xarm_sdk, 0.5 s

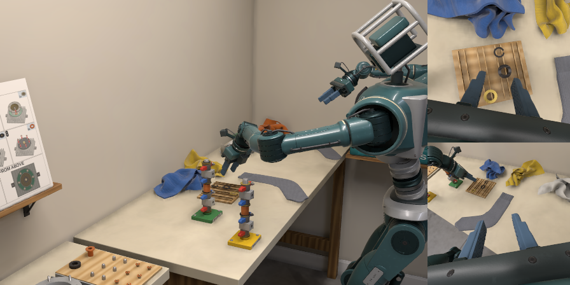R 358 -331 1147, 63 53 -57, 64 -77 -1, 43. L 610 77 923, 47 -19 -86, -35 -94 1, 43. Base. Camera -209 1794 1605, 44 -85 -29, -89 -46 0
right.set_servo_cartesian([358.2, -331.0, 1146.6, -179.4, -55.2, 39.6])
right.set_gripper_position(332)
left.set_servo_cartesian([609.8, 77.5, 922.9, 179.1, -30.3, -20.0])
left.set_gripper_position(333)
base.move(0.0, 0.0, 0.0)

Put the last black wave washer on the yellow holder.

right.set_servo_cartesian([358.1, -330.9, 1146.7, -179.4, -55.2, 39.6])
left.set_servo_cartesian([629.4, 50.4, 876.8, 179.3, -30.5, -17.6])
base.move(0.1, 0.0, 0.0)
